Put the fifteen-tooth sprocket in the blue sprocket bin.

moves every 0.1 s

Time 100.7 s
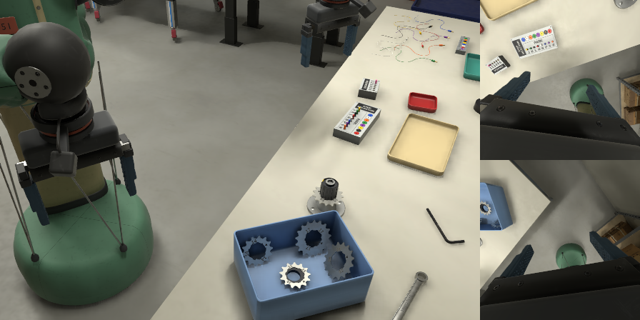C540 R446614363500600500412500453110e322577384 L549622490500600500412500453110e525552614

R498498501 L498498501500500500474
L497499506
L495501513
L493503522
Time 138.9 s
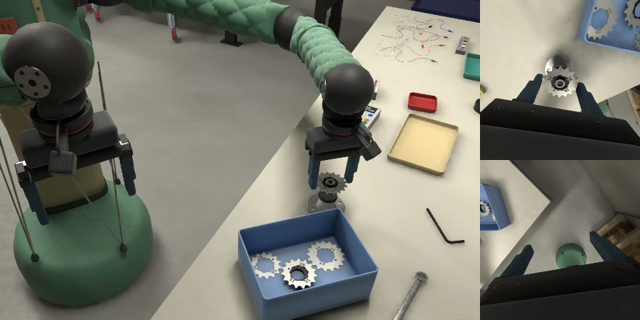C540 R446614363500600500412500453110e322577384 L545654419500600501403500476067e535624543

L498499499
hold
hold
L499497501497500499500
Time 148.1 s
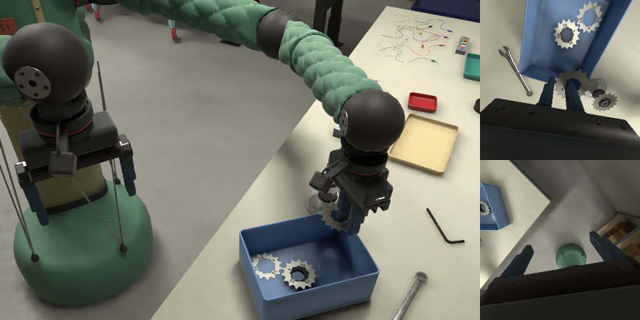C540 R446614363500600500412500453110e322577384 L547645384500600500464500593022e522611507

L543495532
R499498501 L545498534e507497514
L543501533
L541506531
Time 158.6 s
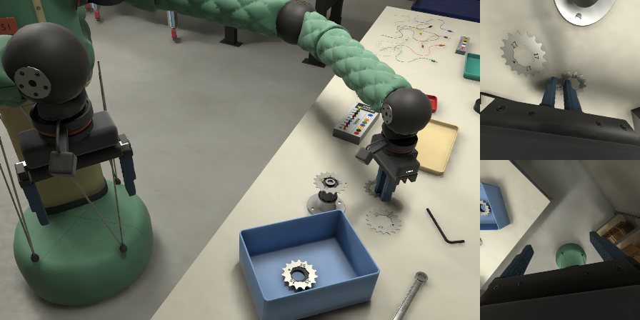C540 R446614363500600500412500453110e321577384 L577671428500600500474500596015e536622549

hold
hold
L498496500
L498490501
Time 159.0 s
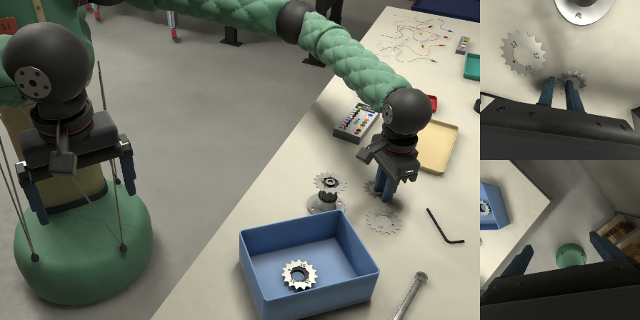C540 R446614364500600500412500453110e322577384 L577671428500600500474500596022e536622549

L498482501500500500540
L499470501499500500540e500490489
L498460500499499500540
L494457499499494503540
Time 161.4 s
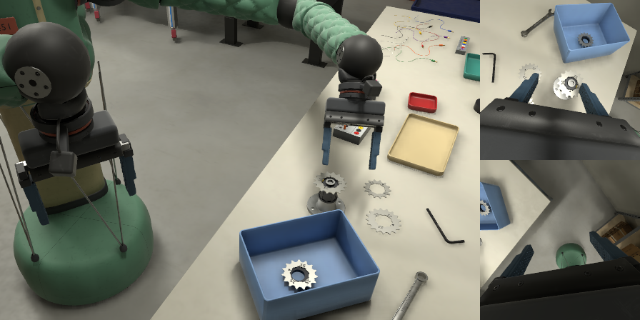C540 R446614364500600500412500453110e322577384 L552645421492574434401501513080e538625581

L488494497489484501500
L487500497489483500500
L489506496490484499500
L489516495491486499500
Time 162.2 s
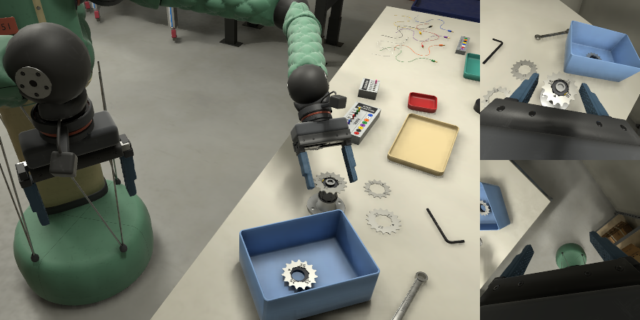C540 R446614364500600500412500453110e322577384 L546654417519557420403500477080e536631588

L498501500
hold
hold
L498498501500500500492
hold
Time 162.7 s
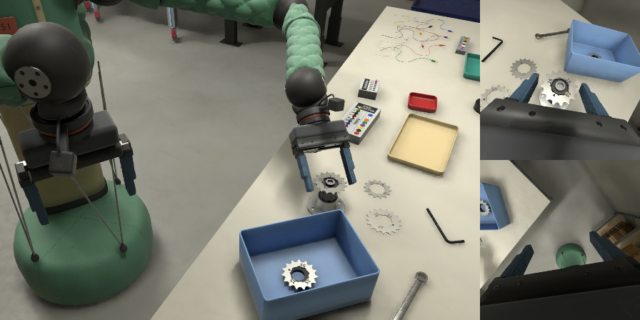C540 R446614364500600500412500453110e322577384 L545655417520556420403500476080e536631588

L499498500
L499498500500500500492
hold
L499498501499500500492
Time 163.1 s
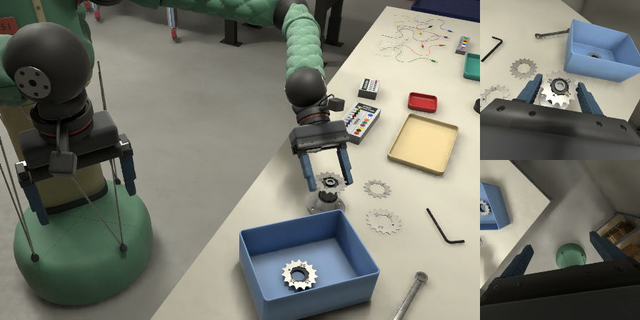C540 R446614364500600500412500453110e322577384 L545655417520556420403500476067e536631588

hold
L499498501500500499500
L498497500
L498492500
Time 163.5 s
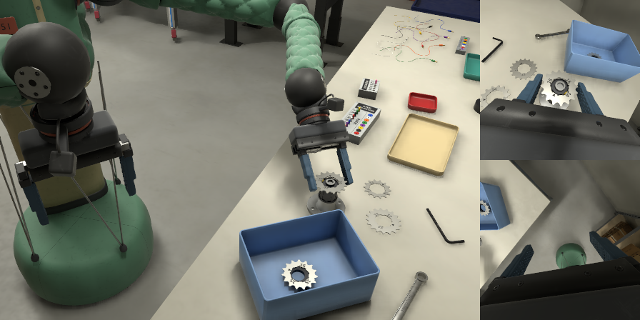C540 R446614364500600500412500453110e322577384 L545655417520556420403501476066e536631588

L499485500
L499475500501501500500
L499469499502503501500
L498472495506507501500
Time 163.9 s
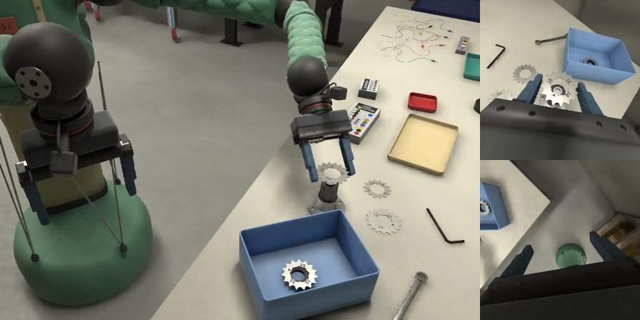C540 R446614364500600500412500453110e322577384 L545647417519557420403501478066e536629587

L498482491510511502500
L498490488512515502500
R499499500 L498495488512516501500
L498497489512515500500e501498463
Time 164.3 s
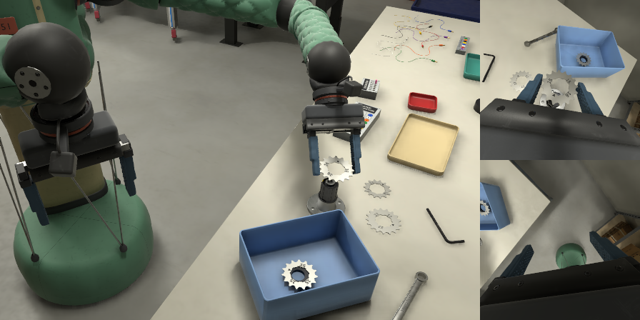C540 R446614363500600500412500453110e322577384 L545643412503569428400500497066e538627577

L497497489512515500500
L498496489512515499500
L498497489513515498500
L498497489513515497500
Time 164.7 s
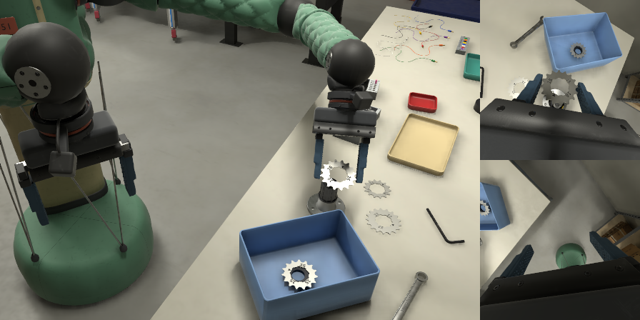C540 R446614363500600500412500453110e322577384 L545642408489580442402500518066e538625563

L498497488512515497500
L499497489512515496500
L499497489512515495500
L499496489512515494500
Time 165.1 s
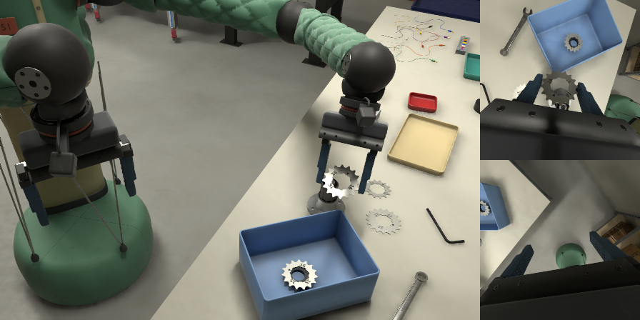C540 R446614363500600500412500453110e322577384 L545642403483590460408500540066e536622547

L499497489511515494500
L499496489510515493500
L499497489510515493500
L499496489510515492500
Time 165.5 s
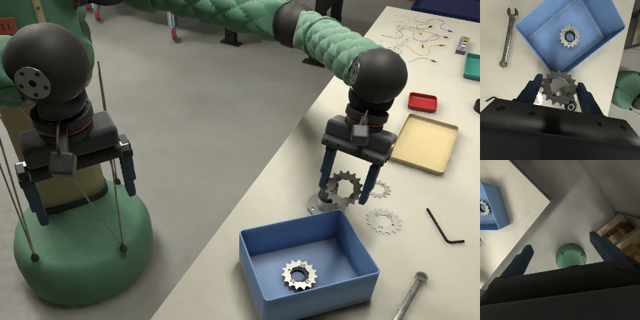C540 R446614363500600500412500453110e322577384 L545641398484596477419500559066e533617533

L499497489510515492500e487484458
L500497489509515491500
L500496489509515490500
L500496489508515490500
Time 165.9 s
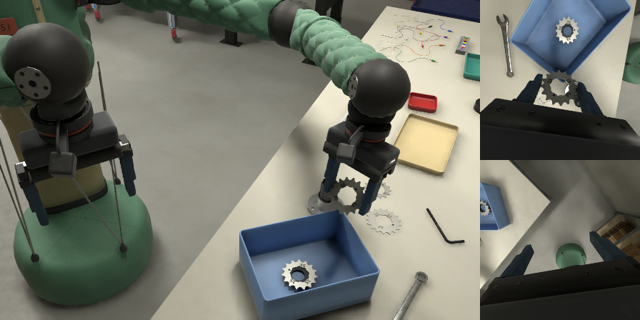C540 R446614363500600500412500453110e322577384 L546641393492599493434500575066e529610520

L499497488508515490500
L500499487507515489500
L500499484507515488500
L500500483506515489500
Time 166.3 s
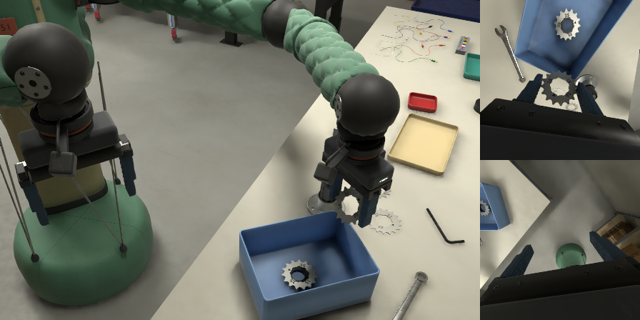C540 R446614363500600500412500453110e322577384 L546641387507600504452500588066e524606510

L499502481505515489500
L500502482503513490500
L500502485502511491500
L500501489502508493500
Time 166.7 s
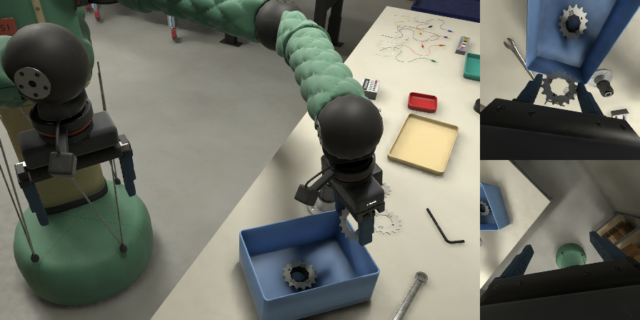C540 R446614363500600500412500453110e322577384 L547643380522597507469500595066e520603502

L499500492501505495500
L499499497500502498500
hold
hold
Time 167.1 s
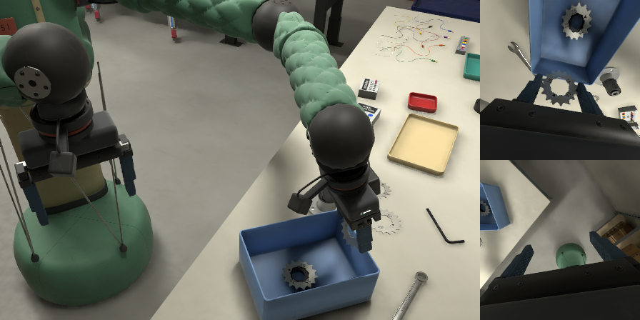C540 R446614363500600500412500453110e322577384 L547644378526596507473500596066e519603500

hold
L499503500
L499509500
L499517501
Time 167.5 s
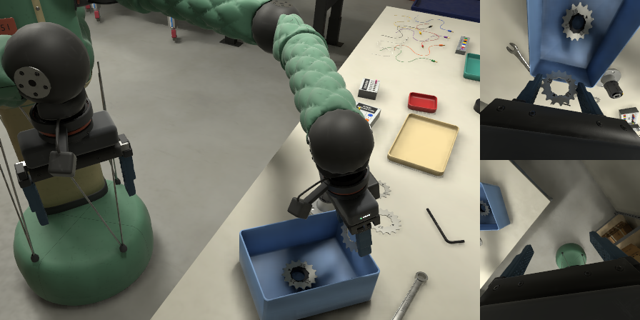C540 R446614363500600500412500453110e322577384 L547646377526596507473500596066e519604500

L499522501e493511490
L499527501
L500528501500500499500
L500526502
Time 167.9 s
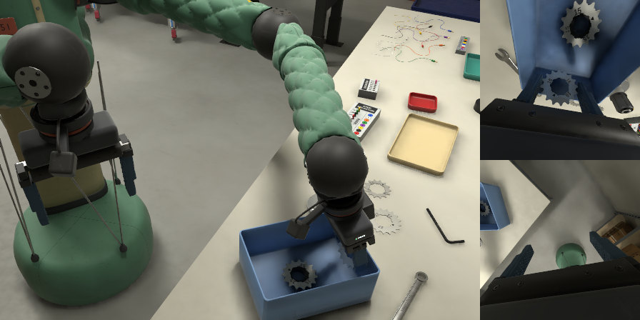C540 R446614363500600500412500453110e322577384 L548658378527596508473500596066e519608501

L500521501
L500514501
L499508501
L499504501
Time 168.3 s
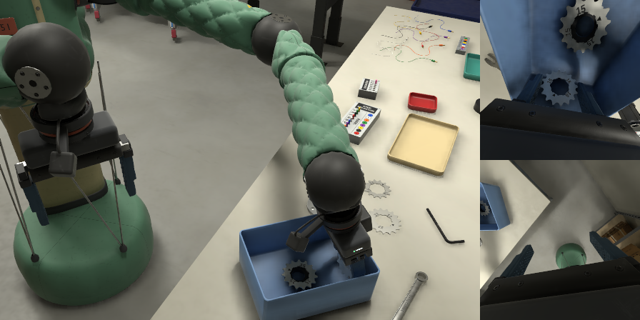C540 R446614363500600500412500453110e322577384 L548665378527596507473500596066e519612501

hold
L499499501
L498499501
hold
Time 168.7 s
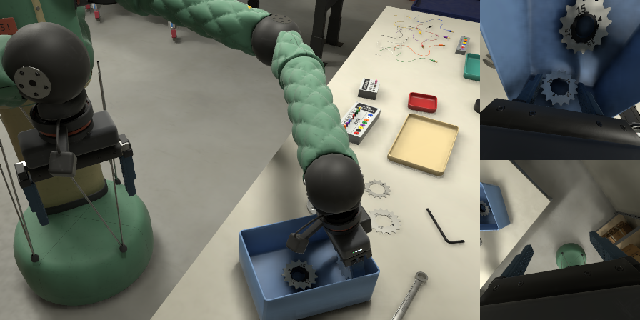C540 R446614363500600500412500453110e322577384 L548665378527596507473500596066e519613501

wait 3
L499498500
hold
L498499500
L498499501
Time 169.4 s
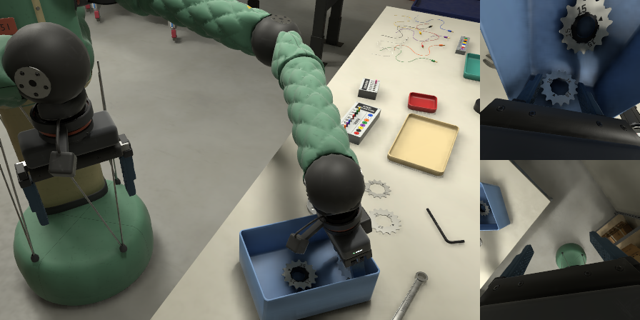C540 R446614363500600500412500453110e322577384 L548665378527596507473500596066e519613501

L498498501
hold
L499498501
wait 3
L499498501500500500511
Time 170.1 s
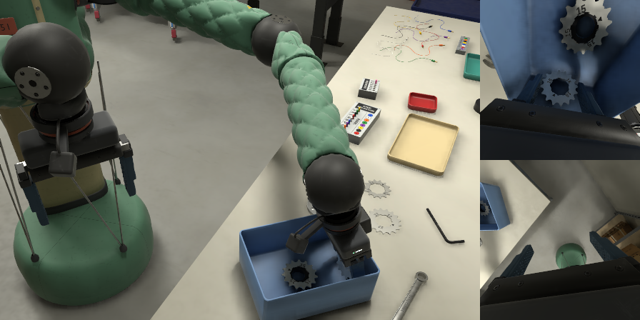C540 R446614363500600500412500453110e322577384 L548665378527596507473500596066e519613501

hold
hold
L498498500
L498497500
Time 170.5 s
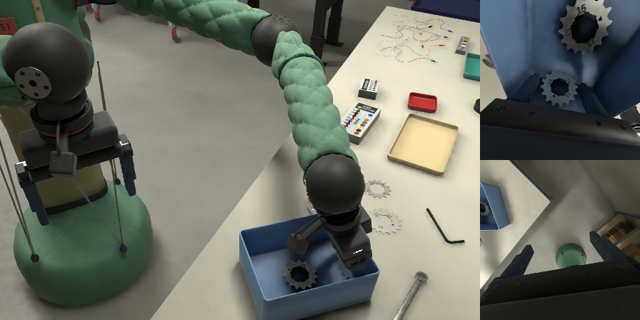C540 R446614363500600500412500453110e322577384 L548665378526596507473500596077e519613501

L497493500
L496487500
L494481499
L492476499
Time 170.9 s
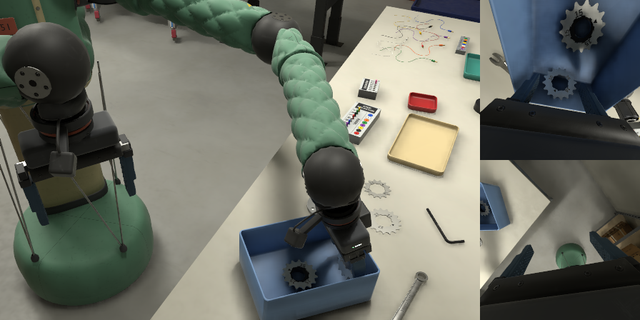C540 R446614363500600500412500453110e322577384 L547660377527596507473500596077e519611501

L489466498
L488458498500500500492
L493461506500494501500
L501471516499488503500
